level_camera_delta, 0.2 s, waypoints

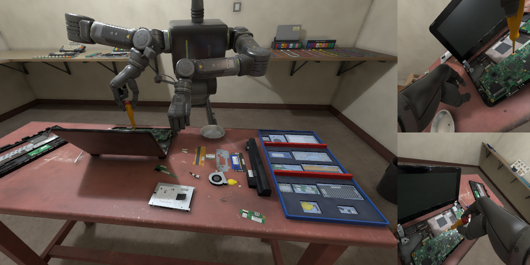R -255 255 576, 3 99 -12, -89 -3 -46, 7, tips 15 30 124, 15 61 126, 7 45 63, -10 43 56, -22 41 51. L -89 355 570, 0 100 0, 19 0 98, 9, tips 15 -30 125, 15 -64 126, 6 -43 75, -10 -40 66, -21 -39 60. Base. Camera 399, -1 54 84, 100 2 0

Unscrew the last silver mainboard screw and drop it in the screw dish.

R502501501501557501493t501510498i502490497m500500500r500499501l500500500 L500500500500500500501t500500500i500500500m500500500r500501499l500500499 B500500500
